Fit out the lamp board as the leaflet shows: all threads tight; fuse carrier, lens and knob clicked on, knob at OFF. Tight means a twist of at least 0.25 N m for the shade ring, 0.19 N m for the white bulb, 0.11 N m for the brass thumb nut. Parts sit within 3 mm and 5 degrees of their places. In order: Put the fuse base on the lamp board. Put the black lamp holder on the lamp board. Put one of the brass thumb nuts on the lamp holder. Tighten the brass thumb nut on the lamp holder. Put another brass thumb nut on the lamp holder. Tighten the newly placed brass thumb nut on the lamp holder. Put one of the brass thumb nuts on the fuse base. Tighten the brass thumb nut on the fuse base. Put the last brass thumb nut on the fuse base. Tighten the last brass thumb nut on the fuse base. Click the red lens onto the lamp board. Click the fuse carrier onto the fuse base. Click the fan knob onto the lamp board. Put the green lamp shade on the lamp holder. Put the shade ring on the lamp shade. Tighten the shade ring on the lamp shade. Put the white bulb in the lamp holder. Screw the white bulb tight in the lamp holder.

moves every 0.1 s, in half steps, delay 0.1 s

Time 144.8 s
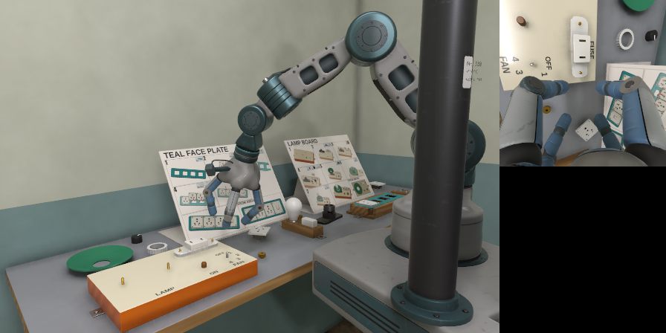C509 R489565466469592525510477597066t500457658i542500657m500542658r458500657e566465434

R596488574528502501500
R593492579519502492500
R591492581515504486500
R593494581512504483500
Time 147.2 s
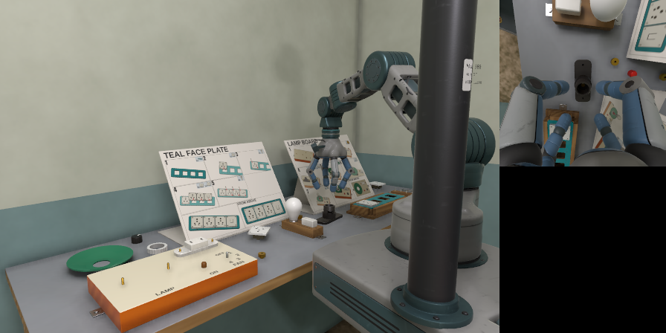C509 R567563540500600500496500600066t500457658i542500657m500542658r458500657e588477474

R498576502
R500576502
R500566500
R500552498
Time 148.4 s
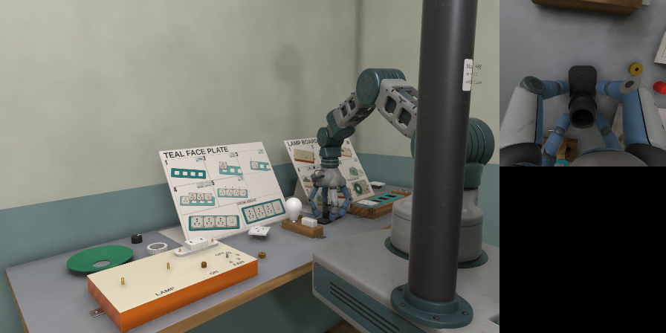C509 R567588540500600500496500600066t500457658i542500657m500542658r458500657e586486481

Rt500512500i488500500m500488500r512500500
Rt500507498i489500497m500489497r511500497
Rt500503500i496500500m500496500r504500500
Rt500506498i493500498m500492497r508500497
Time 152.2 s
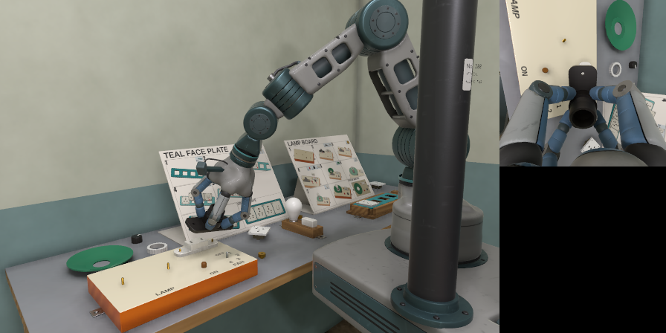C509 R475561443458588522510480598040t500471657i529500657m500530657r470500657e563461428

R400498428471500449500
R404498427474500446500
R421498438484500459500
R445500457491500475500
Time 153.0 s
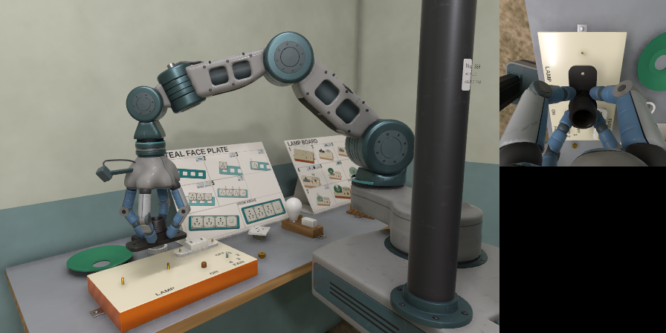C509 R450561423500600500506500600040t500472657i529500657m500530657r470500657e519476428

R485520488
R471542475t500512495i480501491m499478490r521501490
R471554473500502502500i480501491m499478490r521501490e468534485
R480552480498502502500i480501491m499478490r521501490e477534492
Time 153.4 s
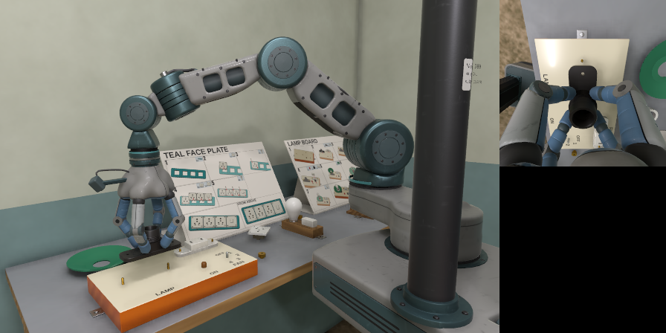C509 R447567420500600500506500600040t500471657i529500657m500530657r470500657e516478427

R493544493t500513495m499477489r522501490
R498536498i480501490m499477489r522501490
R500528500i479501490m499477489r522501490
R500520500i480501490m499477489r522501490
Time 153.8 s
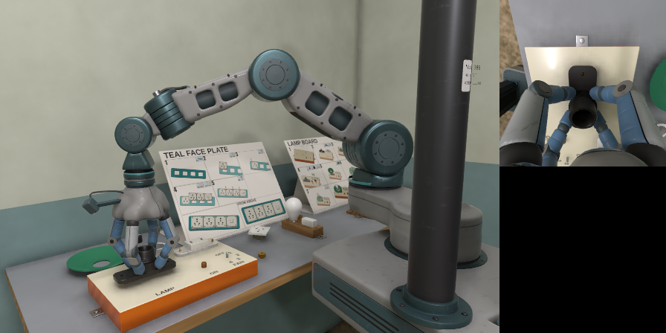C509 R445576418499600500507501600040t500471657i529500657m500530657r470500657e512484426

R500510500i480501491m499477490r522501490
R500502500i480501491m499477490r522501490
Ri479501491m498477490r522501490
Ri480501491m498478490r522501490
Rt500510496i484501493m499483493r517501493
Rt500503499i495500498m500494498r506500498
Rt500499500i501500500m500501500r499500500
Rt500497500i503500500m500503500r497500500
Rt500495500i505500500m500505500r495500500
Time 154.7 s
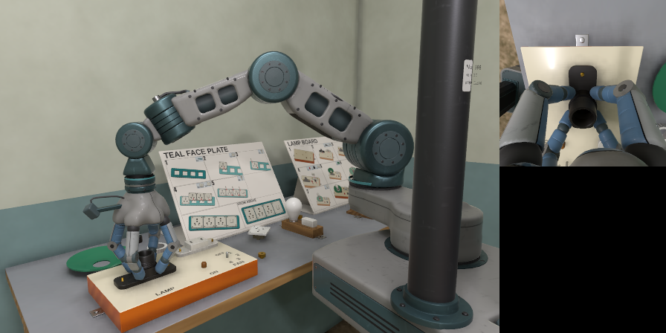C509 R445578418499600500507500600043t500470657i530500657m500531657r469500657e511485426

Rt500490500i510500500m500510500r490500500
Rm500508500
Rr492500500
R500498500r498500500
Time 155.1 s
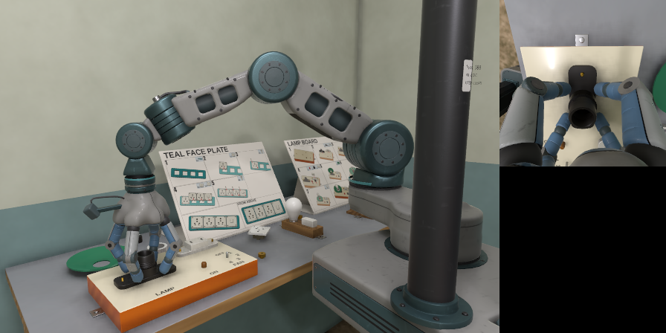C509 R445578418499600500507501600061t500460657i539500657m500540657r460500657e512485426

R500478500
R500458500r501500500
R500448500
R502452500
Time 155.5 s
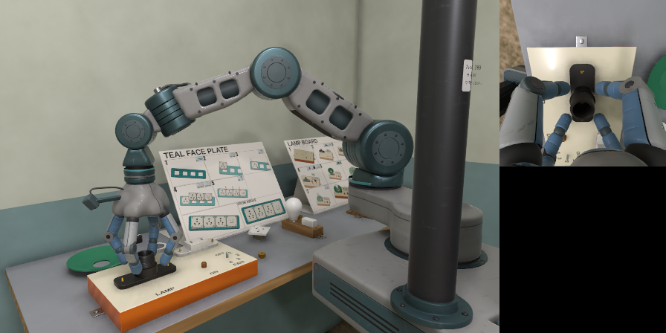C509 R445573418499600499507501600063t500459657i541500657m500541657r459500657e513483426

R500470500
R500488500
hold
hold
Rt500500501i500500501m500500501r500500501
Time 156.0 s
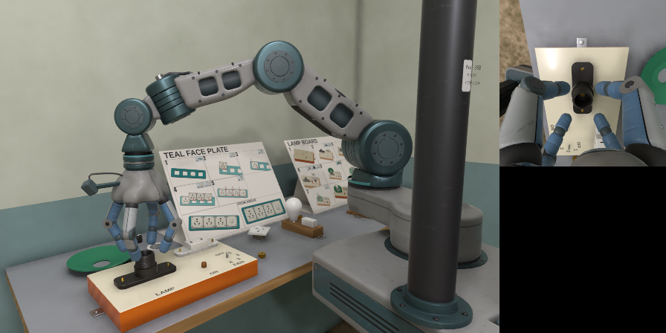C509 R445567418499600499507501600063t500459657i541500657m500541657r459500657e514480426

Rt500493503i509500502m500507503r491500502
Rt500476505i535500504m500524505r465500504
Rt500462503i564500493m500536503r436500493
Rt500461498i572500479m500544497r429500479
Rt500472495i548500480m500532495r452500480
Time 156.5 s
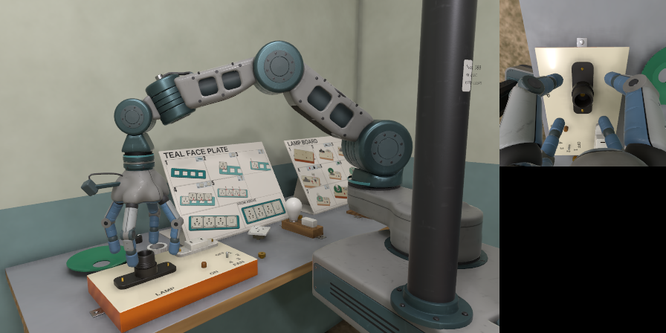C509 R445567418499600499507501600106t500436662i572500661m500561662r427500661e514480426

Rt500484496i520500488m500519496r476500484
Rt500493498i510500492r490500492
hold
R504500502502500502500t500506500m500494500
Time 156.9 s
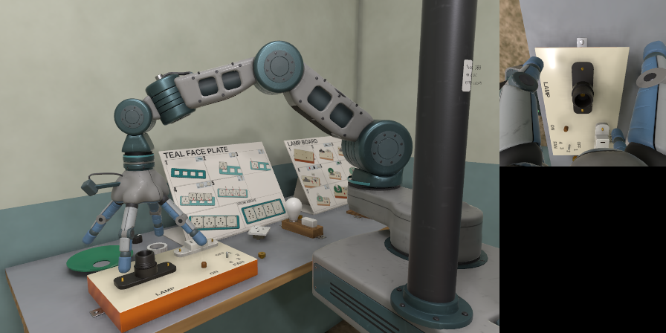C509 R445567418499600499507501600161t500407658i619500642m500593658r379500641e514480426

R524496514503504508500t500512500m500488500
R549490529504508518500t500512500
R577486546507512531500t500511499m500490499
R596484556512516543500t500511500m500489500
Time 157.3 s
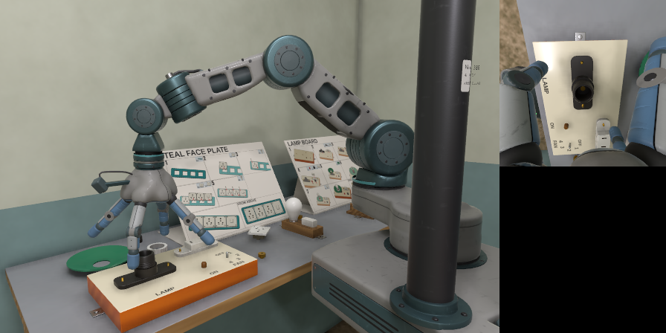C509 R448567420495600501509499600151t500416658i624500638m500585658r376500639e522476427

R605486562515518549500t500512500m500489500
R605492564517520547500t500512500m500489500
R601500564513522527500t500512500m500489500
R597504566504522504500t500512500m500489500e579480504
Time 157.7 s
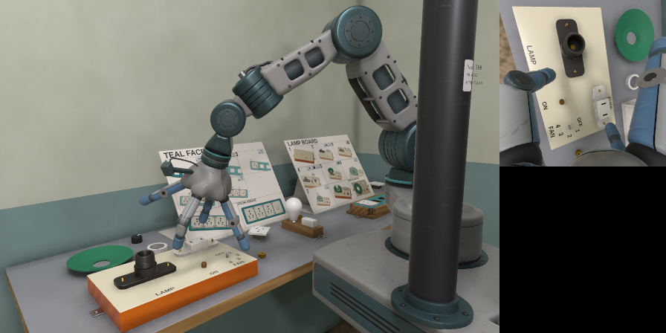C509 R470564434461591515524494597120t500432658i624500638m500571658r376500638e554464428

R590512571490522477500t500512500m500489500e542494520
R588518573478522458500t500512500m500489500
R584526576473520453500t500512500m500489500
R578528574471518455500t500512500m500488500
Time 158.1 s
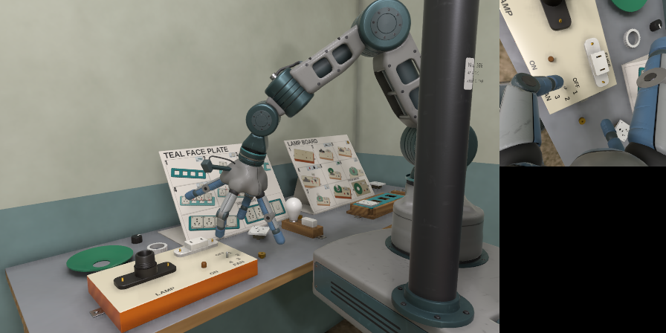C509 R491566449474595516539495592092t500447658i624500638m500558658r376500638e565462432

R565524562476514466500t500512500m500488500
R547520543486508479500t500512500m500487500
R524512522493504491500t500512500m500487500
R509504507t500513500m500487500
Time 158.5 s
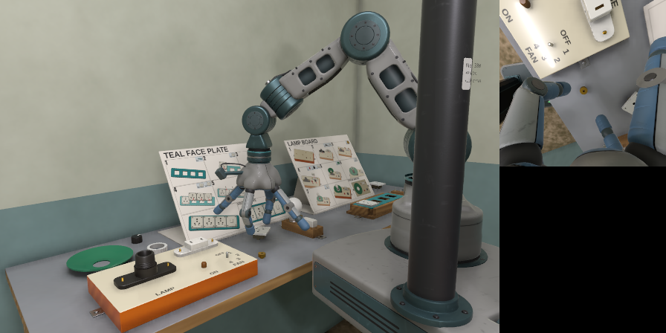C509 R505571461498600501548500588063t500463658i624500638m500544658r376500638e562464441

Rt500506500m500487500
Rt500505500m500488500
Rt500508497i499500501m500488496r501500501
Rt500502500i500500499m500495500r500500499
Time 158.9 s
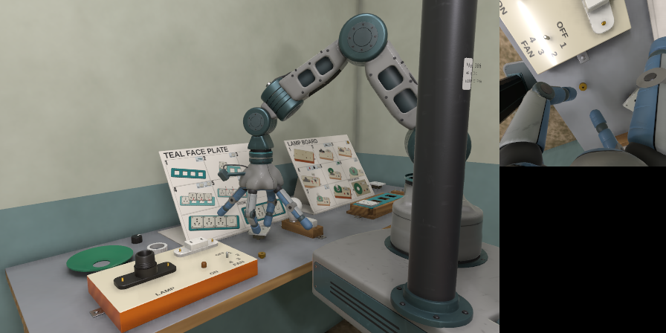C509 R507572462500600500548500588037t500473658i624500638m500529658r376500638e562465442

R498512500m500499500
R498536500i501500499r499500499
R498552500
R500556500
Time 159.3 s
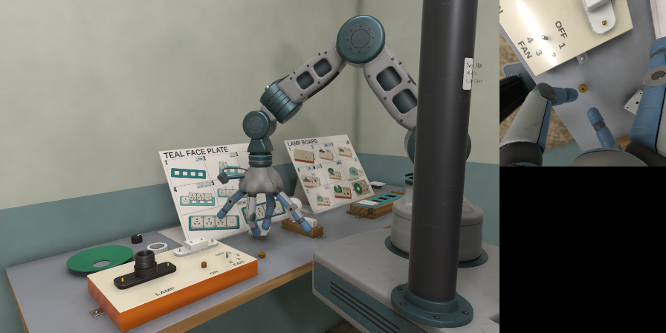C509 R506574462500600500548500588029t500476657i624500638m500524657r377500638e560466443

R500550500
R500542500
R500534500
R500528500
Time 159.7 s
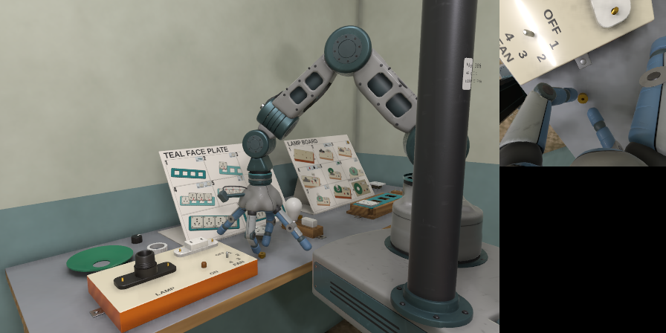C509 R506586462500600500548500588030t500476658i624500638m500524657r376500638e555470445

R500520500
R500510502502498500500
hold
R502502500500500500500
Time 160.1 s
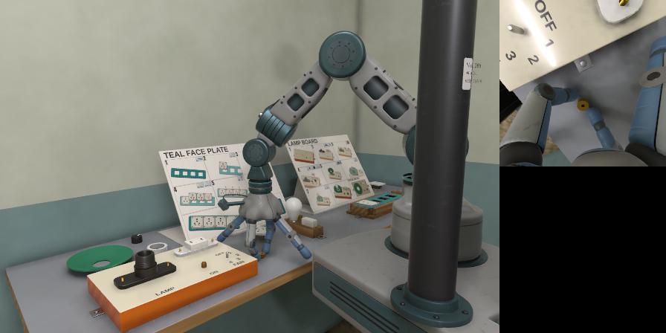C509 R506590462500600500548500588030t500476657i624500638m500524657r376500638e552472446

hold
hold
Rt500505500m500495500
hold
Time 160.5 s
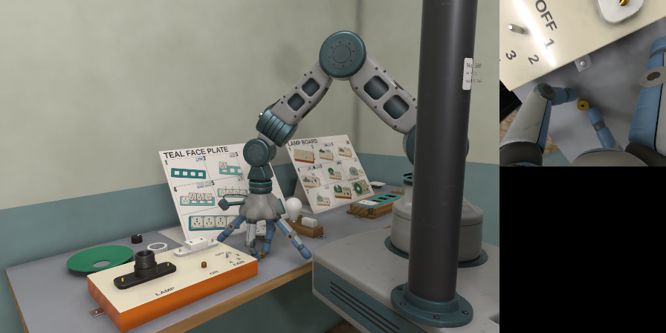C509 R506590462500600500548500588030t500476658i624500638m500524657r376500638e553472446

Rt500505500
Rt500505500m500495500
Rt500505500m500495500
Rt500505500m500495500
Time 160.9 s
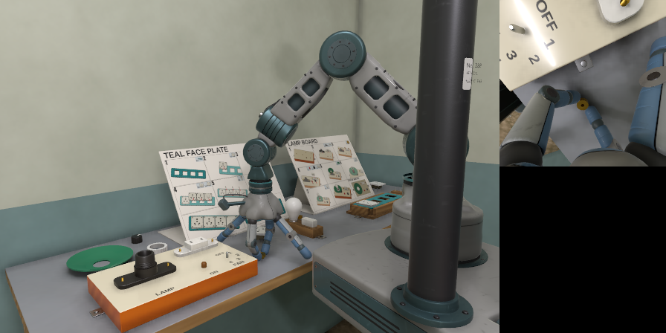C509 R506590462500600500548500588018t500482658i624500638m500519658r376500638e553472446

Rt500502499i499500501m500497499
Rt500505497i495500504m500493496r505500504
Ri493500506m500492495r507500506
Rt500506497i493500506m500491496
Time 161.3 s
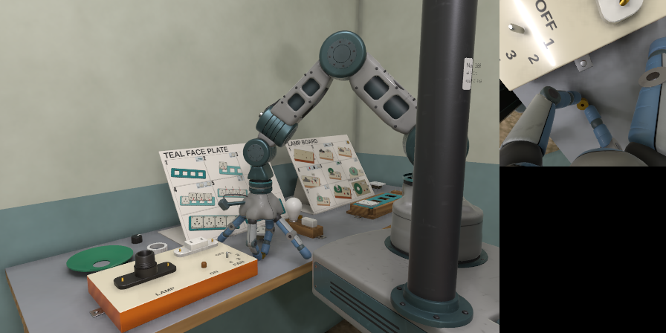C509 R506590462500600500548500588016t500483657i622500640m500518658r378500640e553472445

Ri493500505r507500505
Ri493500505r507500505
Ri493500505r507500505
R500498500i493500505r507500505
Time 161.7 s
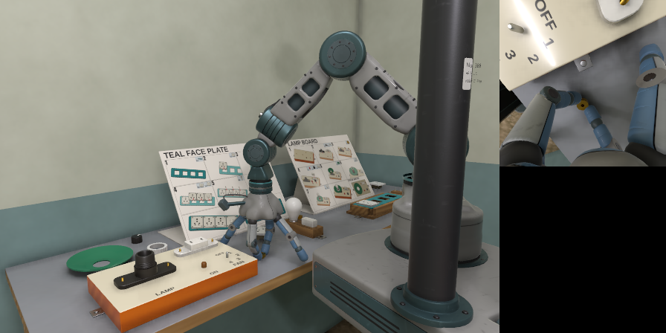C509 R506590462500600500548500588015t500484657i613500646m500517657r386500646e553472445

R500492500i493500505r507500504
R496480500i493500504r507500504
R490464499502498502500r506500504
R480448498507496507500e526478481
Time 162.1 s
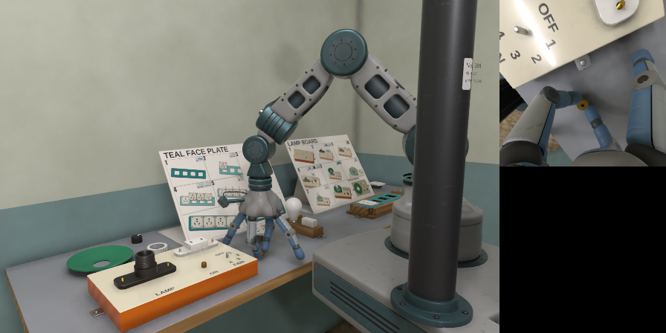C509 R506587462500600500548500588015t500484657i605500652m500518658r394500651e553471445

R471436495514492515500i498500501r503500502e537474470
R463424496525488526500e550464459
R455414495534484537500e559460452
R449412489538480540500e561464451
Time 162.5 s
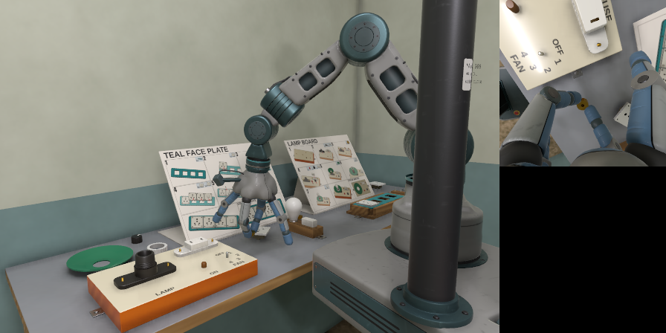C509 R498573462485598514542494591015t500484657i603500653m500518658r398500654e561465439

R442412484538478540500e552476456
R431418473530476535500
R423426460518474522500
R416442444511472509500
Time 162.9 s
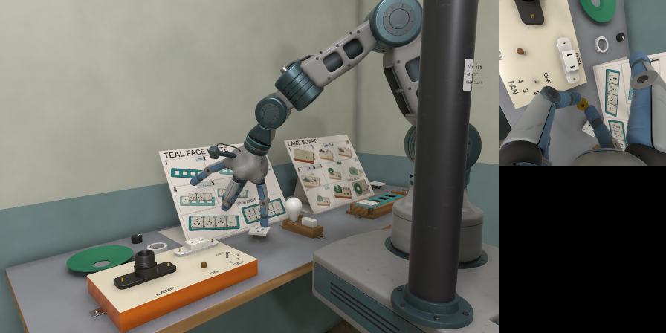C509 R486556459458586530531482593015t500484657i602500653m500518658r398500654e572460430

R412460431506472503500
R413474420502472502500
R415482418502472502500
R417496416500472496500
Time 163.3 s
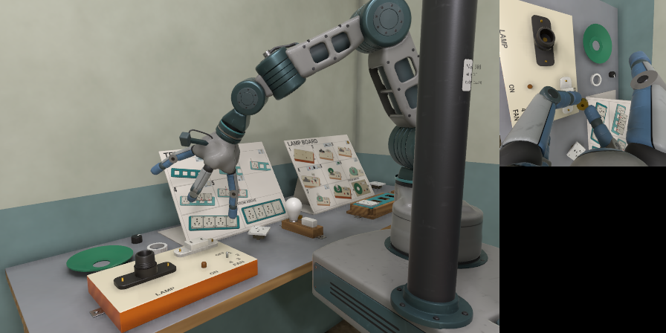C509 R466546443448582524510478597015t500484657i602500653m500518658r398500654e565460429

R417510414497472486500
R421524420493474471500
R428540427489478455500
R433556435488480447500
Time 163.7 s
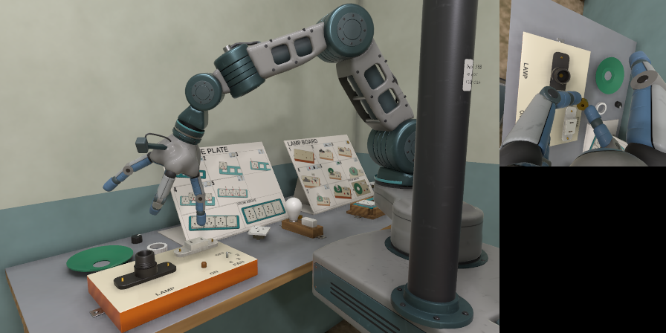C509 R449549425458590511487482598015t500484657i602500653m500518658r398500654e546465426

R437568438490480443500
R450566445491484451500e355578477
R463556456495488466500e393568477
R479536474498492482500
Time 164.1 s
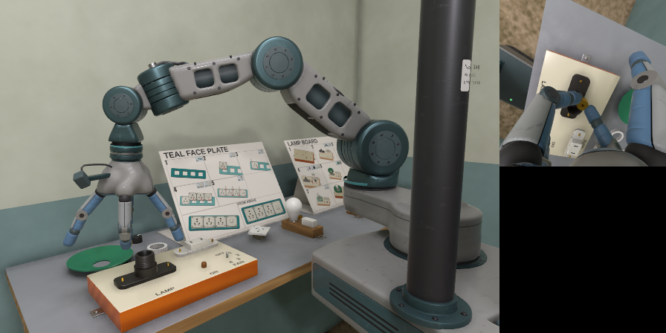C509 R437563412495600501471497596015t500484657i602500653m500518658r398500654e513479422

R491514489
R498502498498500500500
hold
hold
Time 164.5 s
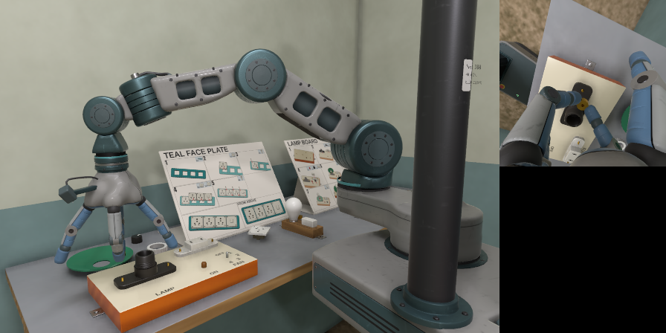C509 R436566410500600500468500595015t500484657i602500653m500518658r398500654e505485420

Rt500505498m500490495
R500508500
R500522500
R500532500
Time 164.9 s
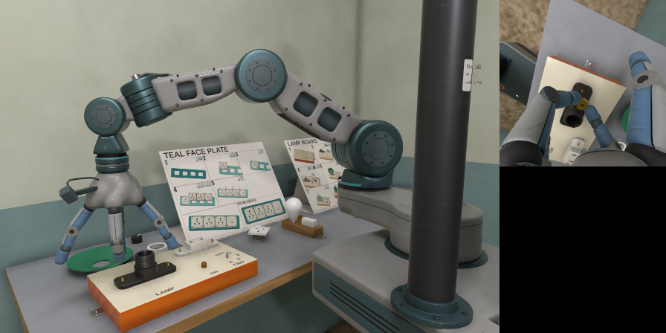C509 R436568410500600500468500595015t500483657i602500653m500517657r398500654e505485420

R500534500
R500530500
R500526500
R500522500
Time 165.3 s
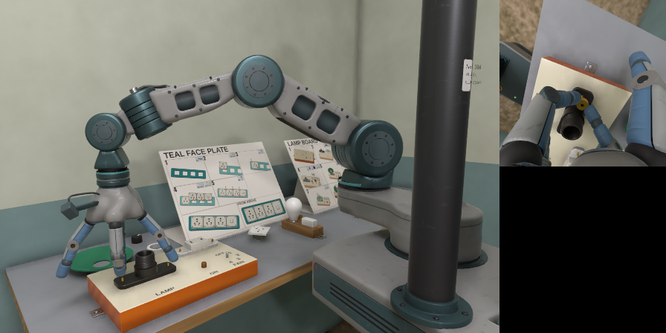C509 R435574410500600500468500595015t500483658i602500653m500517657r398500654e504487420

R500516500
R500510500
R500506500
R500504500
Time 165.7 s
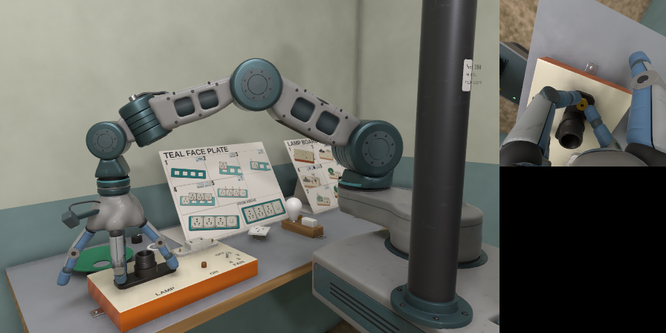C509 R435578410500600500468500595015t500483658i602500653m500517657r398500654e503489420

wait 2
Rt500504498m500493497
Rt500501499m500498499
Rt500499500m500501500
Rt500497500m500503500
R500502500t500497500m500503500
hold
Rt500498500i506500497r494500496
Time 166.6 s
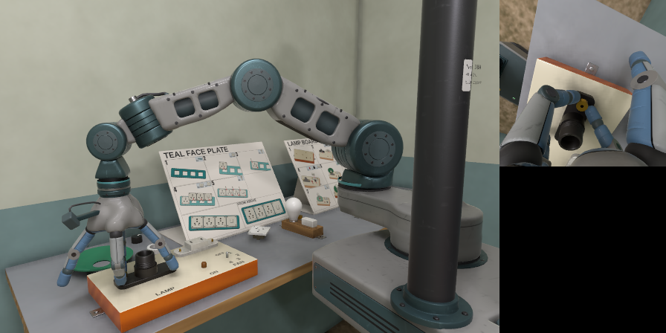C509 R435578410500600500468500595020t500480657i602500653m500520657r398500654e503489420

Ri513500492m500501500r486500491
R500500500500494500500i514500490r486500491
R500500500500458500500i513500490r488500491
R500500496500426500500i510500492r490500492
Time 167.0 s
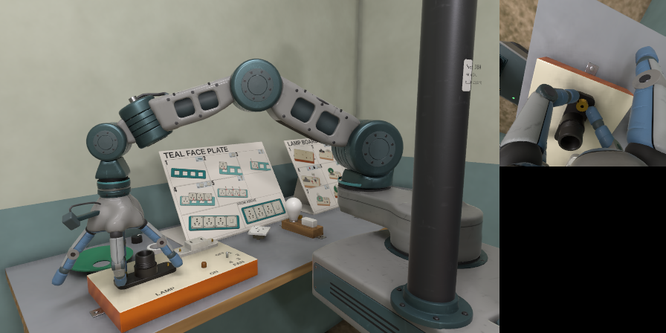C509 R435578410500600500467500594024t500479657i613500647m500521657r387500647e503489420

R501498472500444500500r492500494
R505496453500478500500i504500496e500504478
R528498483
R548500533r499500499
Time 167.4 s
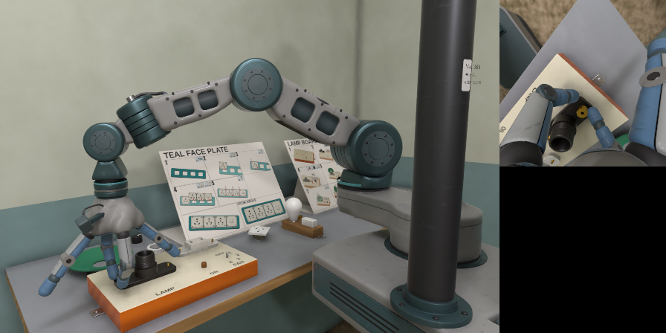C509 R435578404499600500435500576027t500479657i622500639m500525659r377500639e503489418

R520500572i501500500m500495498
R480504580m500485495
R438502523
R440504464502502498500m500498500
